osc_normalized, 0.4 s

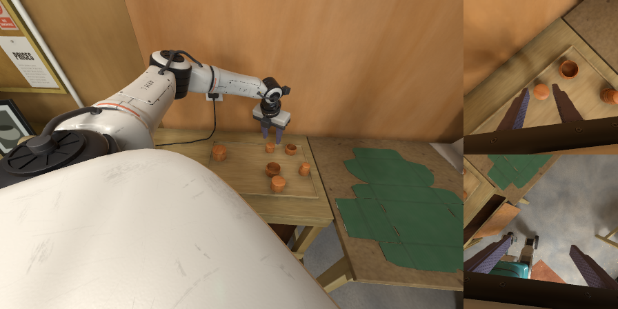R 390 -206 1276, 0 0 -100, 0 -100 0, 128. L 596 490 863, 32 11 -94, 33 -94 0, 50. Base. Head 57 44. Camera 115 69 1360, 39 60 -69, 84 -55 0

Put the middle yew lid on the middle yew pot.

[0.000, 0.000, 0.000, 0.000, 0.000, 0.000, -1.00, 0.000, 0.004, -0.040, 0.002, -0.004, 0.000, 0.22, 0.000, 0.000, 0.000, 0.000, 0.000]
